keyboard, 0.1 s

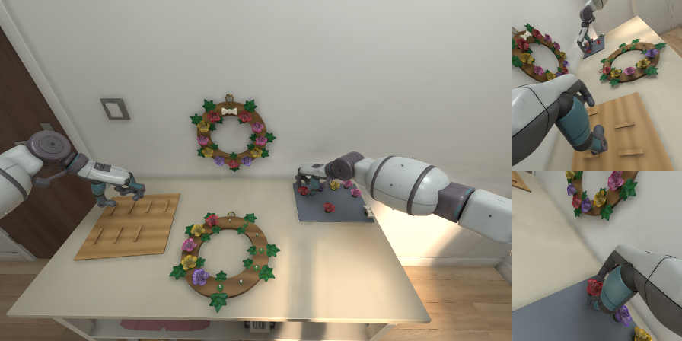R 210 630 674, -7 99 11, -57 -13 81, 22, tips 22 28 153, 22 86 155, 9 54 92. L -439 526 499, 0 100 0, -94 0 -35, 31, tips 24 -23 135, 24 -93 136, 8 -55 93. Base. Head 0 38. Camera 669, 0 62 79, 100 0 0

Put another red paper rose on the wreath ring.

R> x2 thumb 0 2 0 index 0 -1 0 middle 0 0 -2 L> x1
